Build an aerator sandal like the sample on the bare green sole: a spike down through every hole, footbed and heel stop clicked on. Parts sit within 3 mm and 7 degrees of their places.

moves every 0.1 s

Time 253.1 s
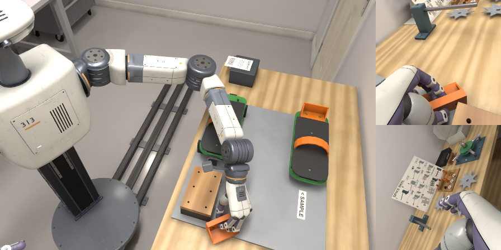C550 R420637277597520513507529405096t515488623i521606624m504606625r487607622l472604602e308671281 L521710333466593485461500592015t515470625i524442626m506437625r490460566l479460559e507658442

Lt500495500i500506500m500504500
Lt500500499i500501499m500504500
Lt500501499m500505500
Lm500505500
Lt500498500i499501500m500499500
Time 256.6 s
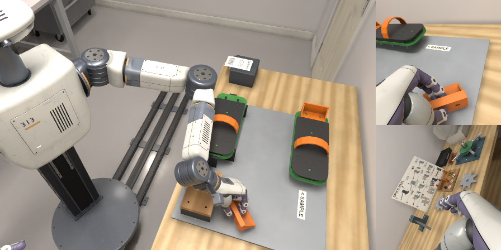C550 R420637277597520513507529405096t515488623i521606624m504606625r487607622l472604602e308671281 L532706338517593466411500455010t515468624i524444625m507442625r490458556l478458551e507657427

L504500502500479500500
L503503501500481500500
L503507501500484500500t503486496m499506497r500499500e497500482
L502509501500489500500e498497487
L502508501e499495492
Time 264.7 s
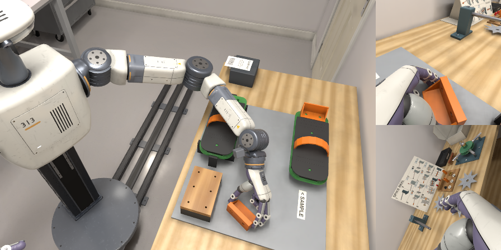C550 R420637277597520513507529405096t515488623i521606624m504606625r487607622l472604602e308671281 L538711341453579460436500577086t515502624i524401625m506401625r490460566l478461559e505665450

Lt500501500i500499500m500505500
Lt501497500i500501500m500501500
Lt501489501i500505501m500503500r500500498l501500499
Lt501481501i500509501m500506500r500500497l501500497
Lt500480501i500510501m500509500
L500499500t500480500i499511501m500510500r500500497l501500497
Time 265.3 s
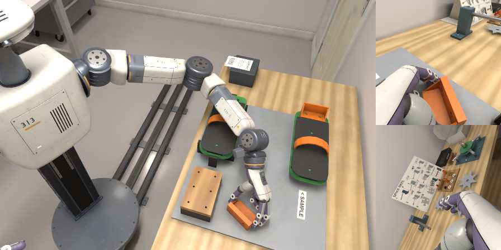C550 R420637277597520513507529405096t515488623i521606624m504606625r487607622l472604602e308671281 L538711341453579460436500577083t515500624i524402625m506402625r490460563l479461557e505665450

L500496500r500500497l501499497
L500489500
L500475500r500500497l500500498
L500463500l500500498
L501453500
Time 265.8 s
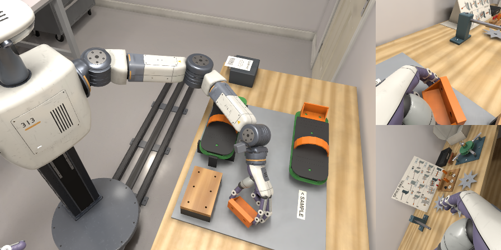C550 R421637277597520513507529405096t515488623i521606624m504606625r487607622l472604602e308671281 L538703341453579460436500577083t514500624i524403625m506402625r490460559l479461553e506662451

L500451501r500499498l500499498
L500450501501500500500
L500453507503499499500
L499457519507498496500r500499499l500499499
L499466532511496492500
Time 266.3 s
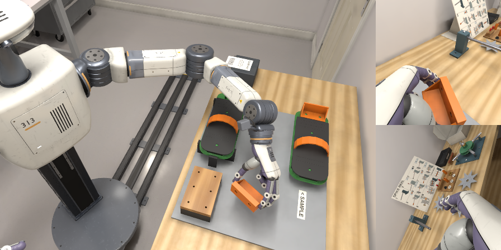C550 R421638277597520513507529405096t515488623i521606624m504606625r487607622l472604602e308671281 L538680344455581463435498576083t514500624i524403625m506402625r490459557l478459551e506652453

L499478542514495490500
L499488546516495489500t502480500r499499499l500499500
L499494547517495490500e491485527
L499494546517495490500e490486526
L498495547517495489500
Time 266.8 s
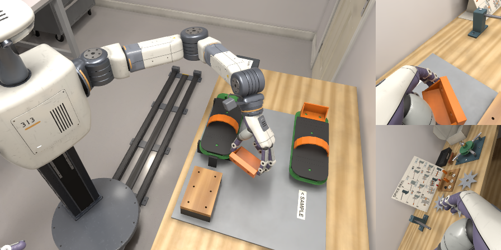C550 R421637277597520513507529405096t515488623i521606624m504606625r487607622l472604602e308671281 L539674366473595483427492568083t515500624i523403625m506402625r490458556l478458551e503644466

L498495547517495489500
L498494547517495489500
L499495546517495489500
L499496546517495489500
L499496547517495489500
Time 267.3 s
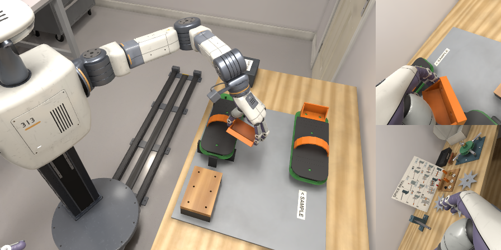C550 R420637277597520513507529405096t515488623i521606624m504606625r487607622l472604602e308671281 L539671390493599509420489558083t515500624i523403625m506402625r490458556l478458551e498642477

L499495546517495490500t500481500r500499499
L499495546517495490500
L499496546517494489500
L499497547517495489500
L499497547517495489500
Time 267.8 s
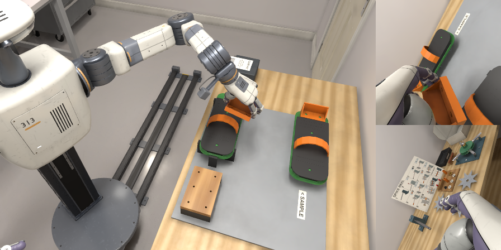C550 R420637277597520513507529405096t515488623i521606624m504606625r487607622l472604602e308671281 L539669414509593536413490548083t515500624i523403625m506402625r490457556l478458551e492642486

L499497547517495489500
L499497546517494489500
L500497546517494490500
L500497547517494490500
L500500546517495490500
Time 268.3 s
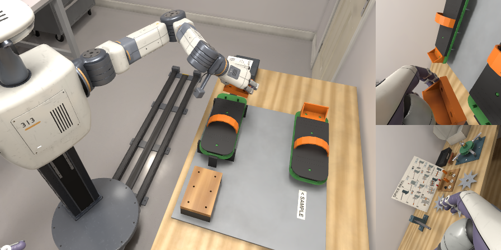C550 R420637277597520513507529405096t515488623i521606624m504606625r487607622l472604602e308671281 L540667438520577561407495537083t515500624i523403625m506402625r490457556l478458551e484645495

L499509542515495490500
L499518535513496492500
L500525522508497495500
L501528510504499497500
L500529503
